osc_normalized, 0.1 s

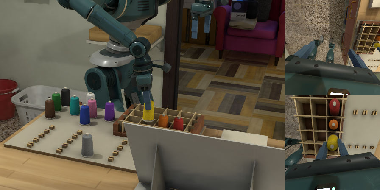R 396 -459 137, 16 8 -98, 46 -89 0, 33. L 410 -75 324, 0 0 -100, 0 -100 0, 110. Base. Camera 1154 -1819 772, -47 81 -36, 86 51 3

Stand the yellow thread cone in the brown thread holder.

[0.000, -0.001, -0.019, 0.000, 0.000, 0.000, 1.00, 0.000, 0.000, 0.000, 0.000, 0.000, 0.000, -1.00, 0.000, 0.000, 0.000]
